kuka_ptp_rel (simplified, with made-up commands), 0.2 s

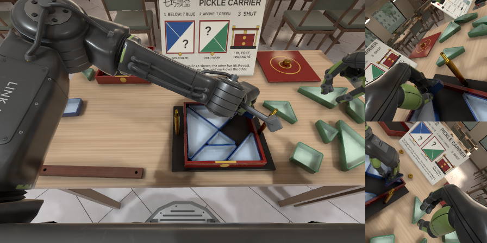R joints 101 94 -75 122 99 -76 7, 369 -370 220, -1 0 -100, 92 38 -1, 18, tips 14 30 124, 23 63 126, 6 64 125, -10 40 66, -21 39 59. L joints 104 -1 -108 104 44 -55 88, 412 -191 101, 17 -15 -97, -73 64 -23, 0, tips 15 -41 124, 24 -56 125, 7 -54 126, -10 -43 56, -22 -42 51. Torso joints 360. Base. Head 0 55. Camera 93 -4 498, 57 0 -82, 0 -100 0

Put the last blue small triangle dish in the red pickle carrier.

R: PTP_REL {A1 -0.03, A2 0.05, A3 -0.02, A4 0.04, A5 -0.01, A6 0.05, A7 -0.01}
L: PTP_REL {A1 -3.10, A2 -0.28, A3 1.35, A4 -0.77, A5 -1.16, A6 -0.14, A7 -3.48}
